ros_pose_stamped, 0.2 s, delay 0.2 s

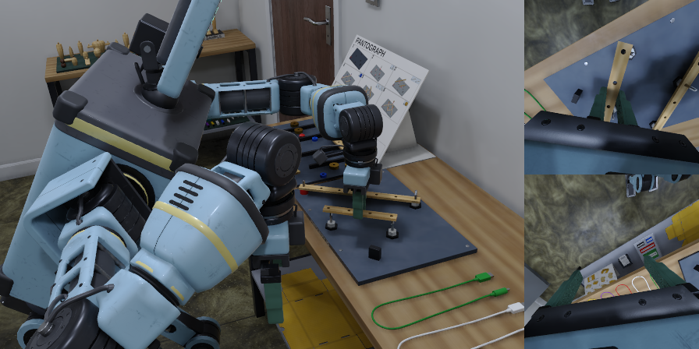R 349 -384 231, 0 -1 -100, 0 100 -1, 110. L 522 40 76, 0 0 -100, 32 95 0, 19. Base. Camera 386 -995 744, -6 88 -48, 100 3 -8
right_pose: {position: {x: 0.3491, y: -0.3838, z: 0.2306}, orientation: {x: 0.000, y: 1.000, z: -0.003, w: 0.001}}
right_gripper: {position: 0.1100}
left_pose: {position: {x: 0.5215, y: 0.0404, z: 0.0759}, orientation: {x: -0.164, y: -0.986, z: -0.001, w: 0.002}}
left_gripper: {position: 0.0188}
base: {forward: 0.0000, left: 0.0000, turn_left: 0.000}

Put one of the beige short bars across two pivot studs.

right_pose: {position: {x: 0.3491, y: -0.3837, z: 0.2306}, orientation: {x: 0.000, y: 1.000, z: -0.003, w: 0.001}}
left_pose: {position: {x: 0.5250, y: 0.0491, z: 0.0713}, orientation: {x: -0.164, y: -0.986, z: -0.002, w: 0.002}}
left_gripper: {position: 0.0000}
base: {forward: 0.0000, left: 0.0001, turn_left: 0.000}
